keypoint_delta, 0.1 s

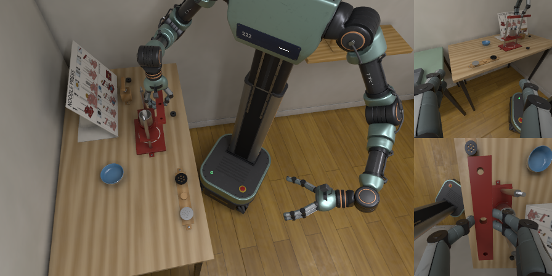R -149 873 723, 5 100 -6, -98 4 -17, 27, tips 0 -21 145, 12 22 147, -12 22 146. L 335 899 341, -89 41 17, 24 11 96, 126, tips 0 75 145, 12 -74 147, -12 -74 147. Base. Camera 1152, 4 84 54, 100 -5 0

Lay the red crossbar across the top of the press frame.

R501499504485500498514499503t500515495i500487496m500489497 L501498504499501500499499500
